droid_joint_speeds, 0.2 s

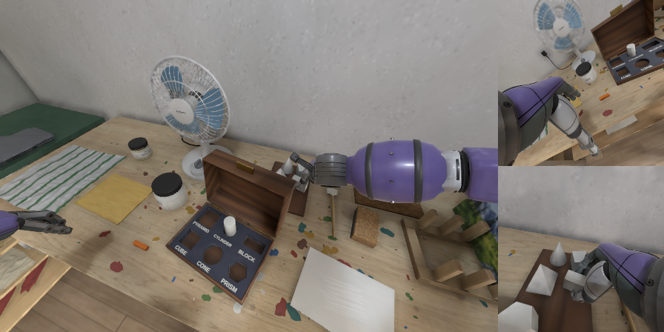R joints 103 44 -113 100 -147 58 -54, 572 -178 198, 19 28 -94, 81 -58 -1, 34, tips 15 22 124, 23 71 125, 6 71 125, -10 40 66. L joints 25 141 -59 137 66 13 33, 272 389 325, 0 0 -100, -96 29 0, 96, tips 15 12 123, 21 -106 124, 4 -106 125, -13 -107 122. Torso joints 483. Base. Head 0 43. Camera 142 0 672, 73 0 -68, 0 -100 0

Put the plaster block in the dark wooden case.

[-0.03, -0.02, 0.00, -0.04, -0.02, -0.02, 0.01, 0.64, 0.000, 0.000, 0.000, 0.000, 0.000, 0.000, 0.000, 0.000, 0.000, 0.000, 0.000, 0.000, 0.00, 0.00, 0.00, 0.00, 0.00, 0.00, 0.00, 0.00, 0.000, 0.000, 0.000, 0.000, 0.000, 0.000, 0.000, 0.000, 0.000, 0.000, 0.000, 0.000, 0.000, 0.000, 0.000, 0.00, 0.00, 0.00]
